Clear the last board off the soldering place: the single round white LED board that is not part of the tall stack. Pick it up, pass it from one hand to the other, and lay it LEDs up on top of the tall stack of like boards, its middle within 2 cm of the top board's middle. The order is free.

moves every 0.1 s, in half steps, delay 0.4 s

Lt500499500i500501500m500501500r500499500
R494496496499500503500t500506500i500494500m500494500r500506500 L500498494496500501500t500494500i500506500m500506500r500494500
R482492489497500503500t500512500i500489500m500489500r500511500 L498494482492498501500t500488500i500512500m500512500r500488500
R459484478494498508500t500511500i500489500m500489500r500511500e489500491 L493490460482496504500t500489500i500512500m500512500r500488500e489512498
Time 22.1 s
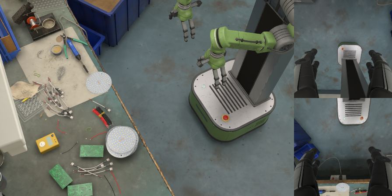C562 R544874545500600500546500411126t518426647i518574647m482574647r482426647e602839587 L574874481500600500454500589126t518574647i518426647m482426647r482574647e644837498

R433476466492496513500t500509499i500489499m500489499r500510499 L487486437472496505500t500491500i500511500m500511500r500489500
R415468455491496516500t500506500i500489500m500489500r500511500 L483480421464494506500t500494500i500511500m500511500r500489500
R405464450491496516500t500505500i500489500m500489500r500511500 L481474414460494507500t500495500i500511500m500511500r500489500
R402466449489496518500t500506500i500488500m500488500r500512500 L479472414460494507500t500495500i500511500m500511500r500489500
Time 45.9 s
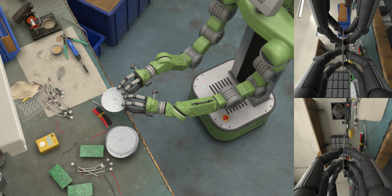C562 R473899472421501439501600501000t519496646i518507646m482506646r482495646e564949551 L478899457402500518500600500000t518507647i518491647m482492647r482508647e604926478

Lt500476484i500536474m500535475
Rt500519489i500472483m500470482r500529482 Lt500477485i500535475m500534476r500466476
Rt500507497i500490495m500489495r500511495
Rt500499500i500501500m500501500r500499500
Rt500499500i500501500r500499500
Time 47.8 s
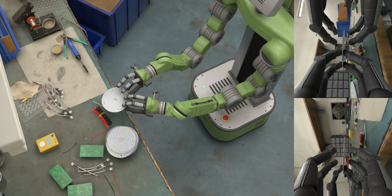C562 R474899472421501439501600500030t519477647i518523646m482523646r482477647e565949551 L478899457402500518500600500000t518505645i518493646m482494645r482506645e604926478

R498496549e503504516 L570504459500474500500e553534518
R492498539 L577508446500468500500
R492500526 L571508435500464500500
R496498514 L556508424500462500500
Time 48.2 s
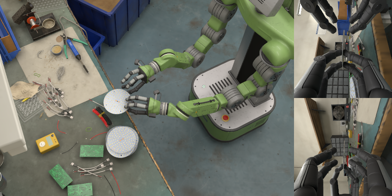C562 R478899480421501439501600500030t519477647i518523646m482523646r482477647e568953556 L483900453401500511500600500000t518505645i518494646m482494645r482506645e609928479

L538508419500464500500
L522510416498466501500
L509512423498468501500
L495522442501476502500
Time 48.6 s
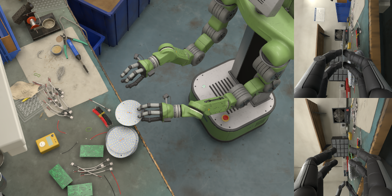C562 R477899486421501439501600500030t519477647i518523646m482523646r482477647e568953559 L497902440401500488500600500000t518505645i518494646m482494645r482506645e620933483

L485528463501486502500
L485526482500494500500
L491518492
L496508499
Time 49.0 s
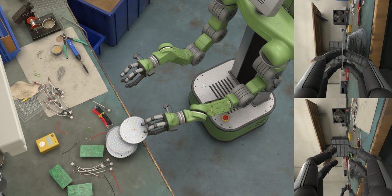C562 R477899486421501439501600501030t519477647i518523646m482523646r482477647e568953559 L500905424405500467500600500000t518505645i518494646m482494645r482506645e620933482

L498504501
hold
hold
Lt500488494i500520490m500519490r500482491
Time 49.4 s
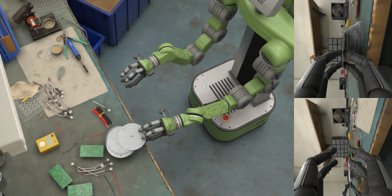C562 R477899486421501439501600500030t519477647i518523646m482523646r482477647e568953559 L497909421406500465500600500000t518505645i518494646m482494645r482506645e618934481

Lt500499500i500501500m500501500r500499500
Lt500501500i500499500m500499500r500501500
Lt500501500i500498500m500499500r500501500
Lt500501499i500499499m500499499r500501499
Lt500502499i500498499m500498499r500502499
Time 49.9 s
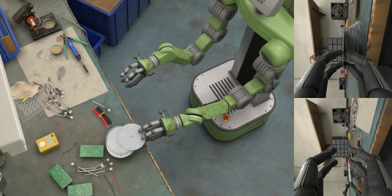C562 R477899486421501439501600500030t519477647i518523646m482523646r482477647e568953559 L497909421406500465500600500000t518506646i518493646m482494646r482507646e618934481

Lt500506500i500495500m500494500r500506500
Lt500507501i500495501m500494501
Lt500505501i500496501
hold
hold
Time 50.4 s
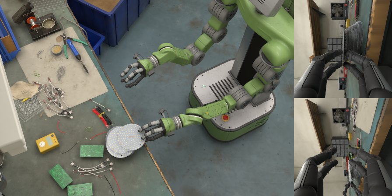C562 R477899486421501439501600500030t519477647i518523646m482523646r482477647e568953559 L497909421406500465500600500002t518509645i518490645m482491645r482509645e618934481

L501500502i500499500
Re500498500 L505502502e500512500
L511502507r500501500e504514505
Re500498500 L517498513e511518507
Re500496500 L524498519e515522512
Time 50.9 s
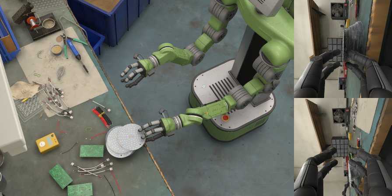C562 R477899486421501439501600500030t519477647i518523646m482523646r482477647e568953559 L497909421406500465500600500013t518515646i518486646m482486646r482514646e618934481

Re500496500 L529498522e520522514
Re500496500 L531496521e522518514
L525486517
L514474510
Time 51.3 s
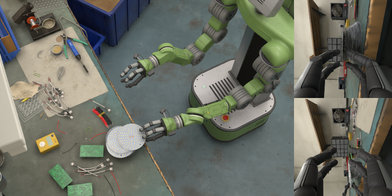C562 R477899486421501439501600501030t519477647i518523646m482523646r482477647e568953559 L499909423406500465500600500014t518515646i518485646m482485646r482515646e620938483

L499470503
L486480496
L478490493
L476496491
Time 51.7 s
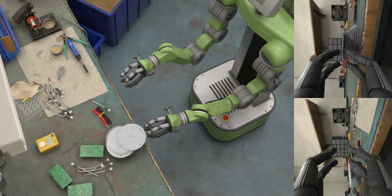C562 R477899486421501439501600500030t519477647i518523646m482523646r482477647e568953559 L505908426406500465500600500014t518515646i518485646m482485646r482515646e623940485

L476498491
L476498491
L476498491
L476500491
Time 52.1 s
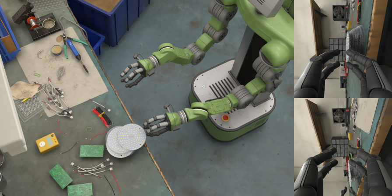C562 R477899486421501439501600500030t519477647i518523646m482523646r482477647e568953559 L501905425406500465500600500014t518515646i518485646m482485646r482515646e619938483

L481498494
L486498496
L493498498
hold
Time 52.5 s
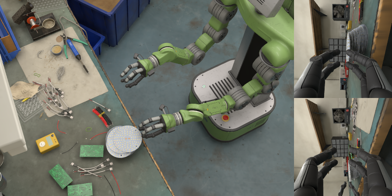C562 R477899486421501439501600500030t519477647i518523646m482523646r482477647e568953559 L496905423406500465500600500013t518515646i518485646m482485646r482515646e615936480

L508498504
L520500508
L541492515
L563482523
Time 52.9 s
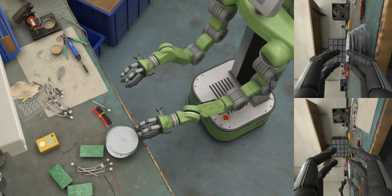C562 R477899486421501439501600500030t519477647i518523646m482523646r482477647e568953559 L493904422406500465500600500013t518515646i518485646m482485646r482515646e613935480

L573472528
L570466527
L555468524
L537478515
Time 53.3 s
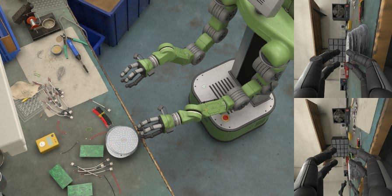C562 R477899486421501439501600500030t519477647i518523646m482523646r482477647e568953559 L499904424406500465500600500013t518515646i518485646m482485646r482515646e619937482

L520488508
L510492503
hold
hold
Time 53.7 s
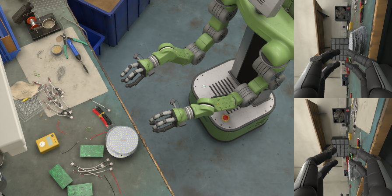C562 R477899486421501439501600500030t519477647i518523646m482523646r482477647e568953559 L512898429406500465500600500013t518515646i518485646m482485646r482515646e627938486

hold
hold
hold
hold
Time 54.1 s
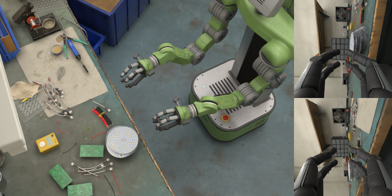C562 R477899486421501439501600500030t519477647i518523646m482523646r482477647e568953559 L513897430406500465500600500013t518515646i518485646m482485646r482515646e627937487

hold
hold
hold
hold
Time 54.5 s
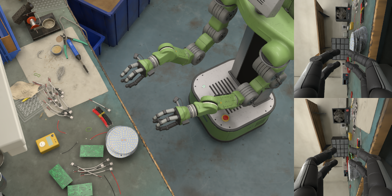C562 R477899486421501439501600500030t519477647i518523646m482523646r482477647e568953559 L513897430406500465500600500013t518515646i518485646m482485646r482515646e627937487

hold
hold
hold
hold
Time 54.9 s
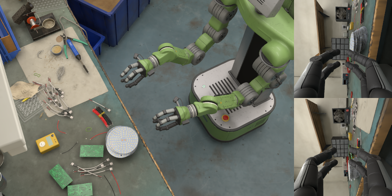C562 R477899486421501439501600500030t519477647i518523646m482523646r482477647e568953559 L513897430406500465500600500013t518515646i518485646m482485646r482515646e627937487

done
